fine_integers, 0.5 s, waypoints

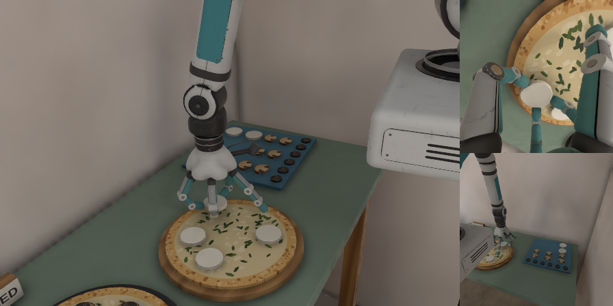R 490 57 49, 0 -1 -100, 14 99 -1, 49, tips 0 -33 134, 106 -34 135, 19 26 133, -19 26 133, -104 -34 137. Base. Camera 107 694 574, 41 -78 -47, -89 -45 -5
49047,5666,4925,2158,31324,-143,4870,0,-3302,13401,10580,-3406,13518,1910,2611,13298,-1858,2566,13258,-10417,-3379,13674,0,0,0

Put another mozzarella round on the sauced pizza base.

48627,7204,2593,1102,31364,-23,4471,0,-3126,13397,10575,-3396,13525,1832,2518,13215,-1745,2405,13218,-10849,-3520,13272,-39,13,1
